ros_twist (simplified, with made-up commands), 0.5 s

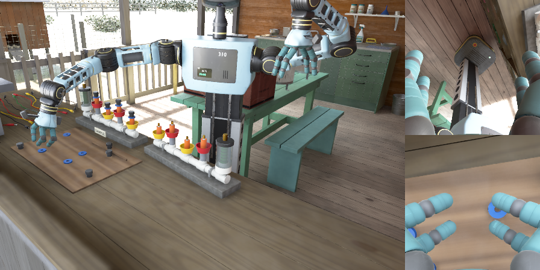R 572 -559 931, 32 -18 -93, -50 -86 -1, 38, tips 19 -27 112, 19 27 111, -19 27 112, -19 -27 112. L 349 339 1254, 0 0 -100, 64 -77 0, 112, tips 19 66 131, 19 -66 131, -19 -66 131, -19 66 131. Base. Camera 1413 355 1465, -88 -27 -40, -31 95 3

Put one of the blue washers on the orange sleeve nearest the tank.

right_twist: {linear: {x: -0.014, y: -0.051, z: -0.014}, angular: {x: 0.01, y: 0.03, z: -0.06}}
right_gripper: {position: 0.038}
right_thumb: {thumb_x: 0.000, thumb_y: 0.000, thumb_z: 0.000}
right_index: {index_x: 0.000, index_y: 0.000, index_z: 0.000}
right_middle: {middle_x: 0.000, middle_y: 0.000, middle_z: 0.000}
right_ring: {ring_x: 0.000, ring_y: 0.000, ring_z: 0.000}
left_twist: {linear: {x: 0.000, y: 0.000, z: 0.000}, angular: {x: 0.00, y: 0.00, z: 0.00}}
left_gripper: {position: 0.112}
left_thumb: {thumb_x: 0.000, thumb_y: 0.000, thumb_z: 0.000}
left_index: {index_x: 0.000, index_y: 0.000, index_z: 0.000}
left_middle: {middle_x: 0.000, middle_y: 0.000, middle_z: 0.000}
left_ring: {ring_x: 0.000, ring_y: 0.000, ring_z: 0.000}
cmd_vel: {linear: {x: 0.000, y: 0.000}, angular: {z: 0.000}}
